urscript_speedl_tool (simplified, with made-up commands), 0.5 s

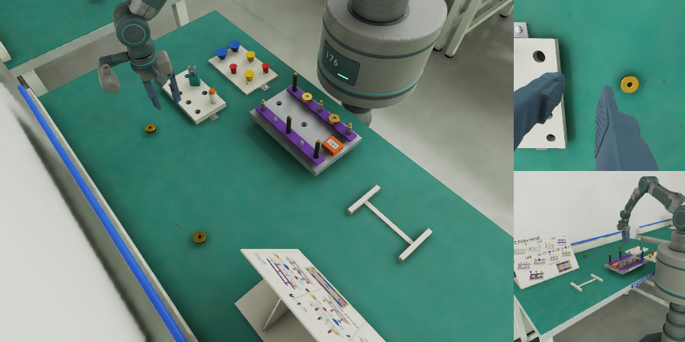R -302 741 716, 0 100 -1, -92 -1 -40, 40. Base. Camera 1652, -3 84 54, 100 3 0

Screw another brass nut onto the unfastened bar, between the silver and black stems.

speedl(in_tool([0.009, 0.127, 0.049, 0.02, 0.01, 0.11]), a=5)
rq_move(143)
set_base([0.000, 0.000, 0.000])
